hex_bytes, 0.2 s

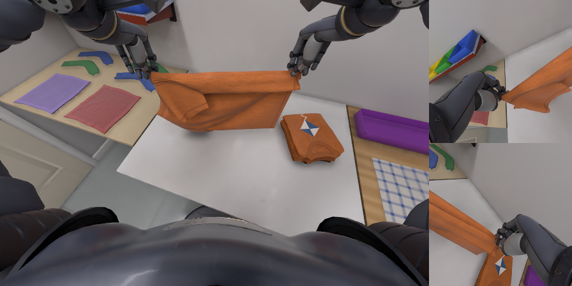R 211 227 346, 0 100 0, -3 0 100, 0, tips 19 48 121, 23 60 126, 4 54 125, -12 49 122, -28 51 109. L -165 227 334, 0 100 0, 3 0 -100, 0, tips 13 -59 116, 25 -55 125, 3 -53 124, -12 -50 122, -28 -52 110. Camera 543, 0 86 51, 100 0 0

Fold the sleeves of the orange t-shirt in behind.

7928B970880E800718FFF80080080080080080080080080080080080080080080087989470B7ED800718FFF800800800800800800800800800800800800800800800
